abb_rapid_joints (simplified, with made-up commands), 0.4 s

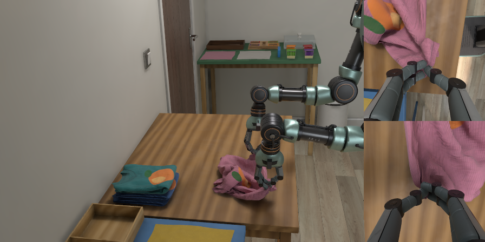R joints 11 -7 83 5 -91 -2, 492 -137 57, 5 22 -97, 100 5 7, 0, tips 0 -1 143, 12 2 143, -12 12 146. L joints 7 -5 94 6 -99 -3, 463 160 89, 3 -20 -98, -100 7 -5, 0, tips 0 8 146, 12 -4 147, -12 -5 146. Torso joints 851. Base. Camera 545 1395 861, 14 -91 -39, -99 -13 -7
T_ROB_R: MoveAbsJ [11.0,-7.3,83.0,5.4,-90.6,-1.6], v10, fine, tool0;
T_ROB_R: g_MoveTo 0.0;
T_ROB_R: Set_thumb [0.0,-1.1,142.6];
T_ROB_R: Set_index [11.5,1.5,142.9];
T_ROB_R: Set_middle [-11.5,11.8,146.3];
T_ROB_L: MoveAbsJ [7.0,-5.4,94.3,6.4,-99.2,-2.8], v10, fine, tool0;
T_ROB_L: g_MoveTo 0.0;
T_ROB_L: Set_thumb [0.0,7.7,146.0];
T_ROB_L: Set_index [11.5,-3.6,146.7];
T_ROB_L: Set_middle [-11.5,-5.1,146.3];
Set_torso [850.7];
Set_base [0.0,0.0,0.0];

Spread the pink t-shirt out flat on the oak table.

T_ROB_R: MoveAbsJ [10.9,-7.0,85.7,5.9,-92.4,0.7], v40, fine, tool0;
T_ROB_R: Set_thumb [0.0,14.7,133.2];
T_ROB_R: Set_index [11.5,-5.6,139.5];
T_ROB_R: Set_middle [-11.5,-6.0,138.9];
T_ROB_L: MoveAbsJ [6.8,-5.1,97.3,8.0,-99.9,1.5], v50, fine, tool0;
T_ROB_L: g_MoveTo 0.3;
T_ROB_L: Set_thumb [0.0,-17.5,131.6];
T_ROB_L: Set_index [11.5,14.4,137.0];
T_ROB_L: Set_middle [-11.5,12.5,136.9];
